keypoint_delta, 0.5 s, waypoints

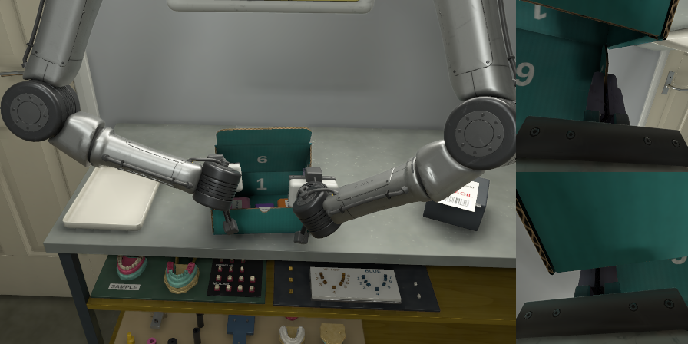R 110 597 846, 0 24 97, -100 -3 0, 2. L -88 577 837, -8 46 89, -99 3 -10, 2. Base. Camera 704, 0 57 83, 100 0 0

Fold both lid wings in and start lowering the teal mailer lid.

R503516496492482504501482503 L498515492488483508520483510 B500500500
